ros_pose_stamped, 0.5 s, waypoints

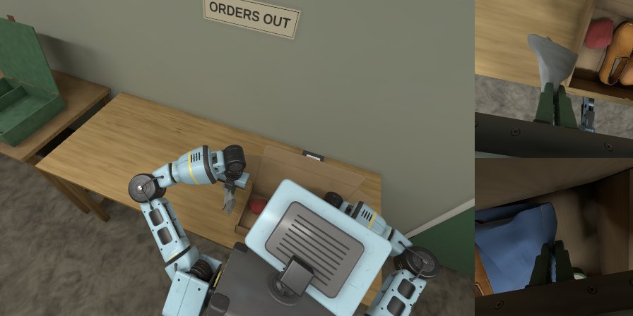R 509 -117 79, 5 0 -100, -1 -100 0, 7. L 420 262 260, 0 0 -100, 0 -100 0, 4. Base. Camera -15 126 1071, 58 17 -79, 35 -93 6
right_pose: {position: {x: 0.5092, y: -0.1165, z: 0.0789}, orientation: {x: 1.000, y: -0.003, z: 0.026, w: 0.000}}
right_gripper: {position: 0.0067}
left_pose: {position: {x: 0.4202, y: 0.2620, z: 0.2605}, orientation: {x: 1.000, y: 0.002, z: -0.002, w: 0.001}}
left_gripper: {position: 0.0043}
base: {forward: 0.0000, left: 0.0000, turn_left: 0.000}

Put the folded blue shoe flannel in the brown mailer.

right_pose: {position: {x: 0.5091, y: -0.1523, z: 0.0515}, orientation: {x: 1.000, y: -0.002, z: 0.026, w: 0.000}}
right_gripper: {position: 0.0047}
left_pose: {position: {x: 0.4199, y: 0.2619, z: 0.2608}, orientation: {x: 1.000, y: -0.002, z: -0.004, w: -0.001}}
left_gripper: {position: 0.0040}
base: {forward: 0.0001, left: 0.0001, turn_left: 0.000}
